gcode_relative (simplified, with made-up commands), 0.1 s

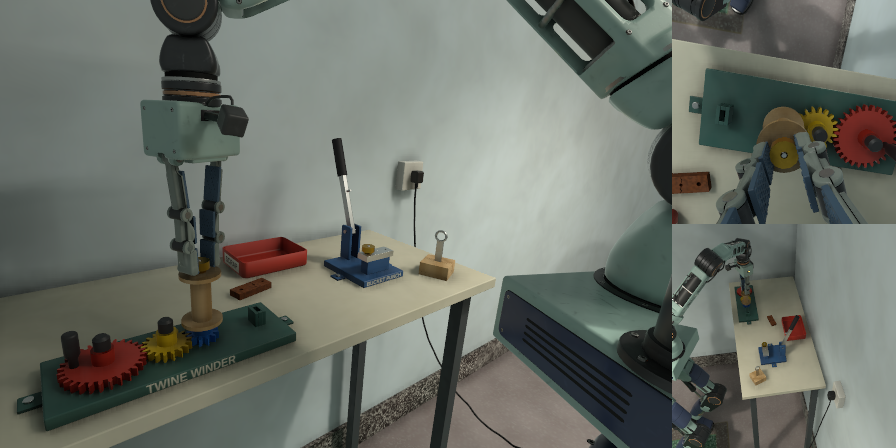R 228 509 138, -1 0 -100, -76 65 1, 23. Camera -257 454 316, 93 -23 -27, -23 -97 5

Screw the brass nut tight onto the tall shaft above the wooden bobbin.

G91 G1 X0.0 Y0.0 Z0.0 A0.0 B0.1 C-6.1 S13.6
